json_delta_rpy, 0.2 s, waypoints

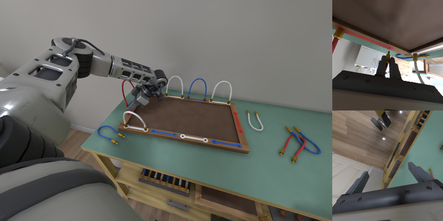R 300 -290 1054, 0 0 -100, 56 83 0, 110. L 382 464 911, -47 55 -69, -76 -65 0, 11. Base. Head 35 41. Camera 108 49 1299, 61 44 -66, 58 -81 0

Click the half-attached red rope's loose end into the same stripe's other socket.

{"right": {"position": {"x": 0.4, "y": 0.6, "z": -0.2}, "rotation": {"roll": 0.2, "pitch": -0.1, "yaw": 0.1}}, "left": {"position": {"x": -0.6, "y": 0.8, "z": -8.0}, "rotation": {"roll": -0.1, "pitch": 0.0, "yaw": 0.0}, "grip": 0.00}, "head": {"pan": -0.5, "tilt": -0.1}}
